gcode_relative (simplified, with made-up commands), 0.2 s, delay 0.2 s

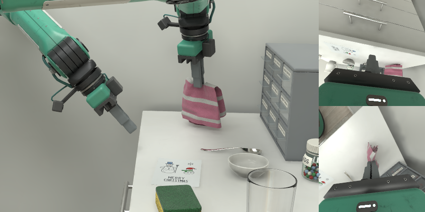R 763 -199 128, 24 6 -97, 92 29 25, 2. L 538 -195 57, 48 -43 -76, 67 74 0, 0. Camera -222 -1052 440, 68 68 -28, 71 -70 2

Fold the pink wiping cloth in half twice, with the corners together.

T1 G91 G1 X-12.5 Y-3.1 Z-14.5 A0.2 B-0.6 C0.0 S0.0
T2 G91 G1 X0.0 Y0.1 Z0.0 A0.0 B0.0 C0.0 S0.4
